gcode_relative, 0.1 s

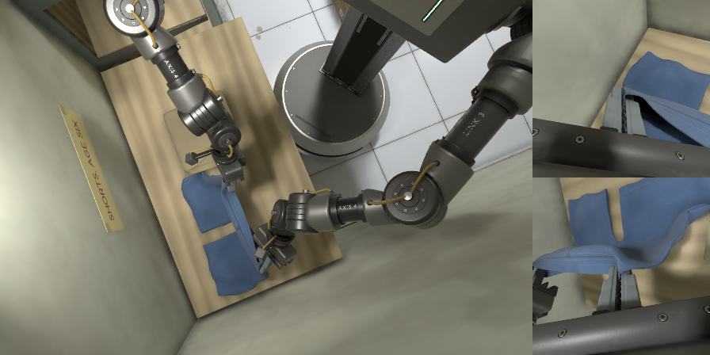R 605 -96 161, 47 33 -82, -39 -76 -53, 3. L 741 95 155, 74 10 -66, -23 -89 -39, 3. Base. Camera 597 12 1226, -6 -4 -100, -54 84 0

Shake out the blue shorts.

T1 G91 G1 X-9.9 Y7.3 Z-11.1 A1.3 B0.5 C0.2 S4.5
T2 G91 G1 X-10.1 Y7.5 Z-10.9 A1.1 B0.9 C0.3 S5.6
